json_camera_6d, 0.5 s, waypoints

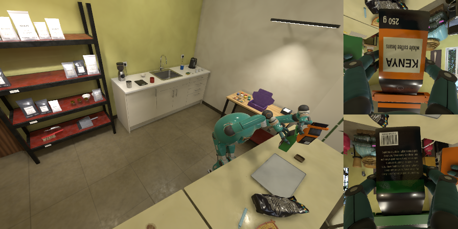R 873 183 1085, 62 78 -8, 62 -43 66, 76, tips 0 -49 145, 12 45 147, -12 45 147. L 1097 155 1169, -23 88 -42, 97 20 -13, 77, tips 0 50 145, 12 -45 147, -12 -45 146. Base. Camera 1227, 8 -80 -59
{"right": {"position": [0.873, 0.183, 1.085], "rotation": [-0.480, 0.461, 0.746, 0.616, -0.428, 0.661], "gripper": 0.076, "thumb": [0.000, -0.049, 0.145], "index": [0.012, 0.045, 0.147], "middle": [-0.012, 0.045, 0.147]}, "left": {"position": [1.097, 0.155, 1.169], "rotation": [0.028, 0.440, 0.898, 0.972, 0.197, -0.127], "gripper": 0.077, "thumb": [0.000, 0.050, 0.145], "index": [0.012, -0.045, 0.147], "middle": [-0.012, -0.045, 0.146]}, "base": [0.000, 0.000, 0.000]}

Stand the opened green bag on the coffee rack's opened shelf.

{"right": {"position": [0.873, 0.182, 1.085], "rotation": [-0.480, 0.461, 0.746, 0.617, -0.427, 0.661], "gripper": 0.062, "thumb": [0.000, -0.035, 0.145], "index": [0.012, 0.034, 0.146], "middle": [-0.012, 0.034, 0.146]}, "left": {"position": [1.097, 0.154, 1.169], "rotation": [0.028, 0.442, 0.897, 0.972, 0.196, -0.127], "gripper": 0.063, "thumb": [0.000, 0.037, 0.145], "index": [0.012, -0.036, 0.146], "middle": [-0.012, -0.035, 0.146]}, "base": [-0.049, -0.038, -0.292]}
